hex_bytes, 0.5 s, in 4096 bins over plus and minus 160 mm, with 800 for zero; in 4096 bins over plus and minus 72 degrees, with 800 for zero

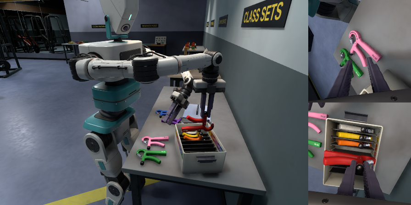R 237 377 712, 0 100 0, 100 0 3, 17. L 71 492 849, -53 74 -41, 57 68 47, 34. Base. Camera 606, 0 40 92, 100 1 0

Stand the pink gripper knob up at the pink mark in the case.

7FC8047FC7FF800808FF48097A78FC6EE910DC1BBE800800800
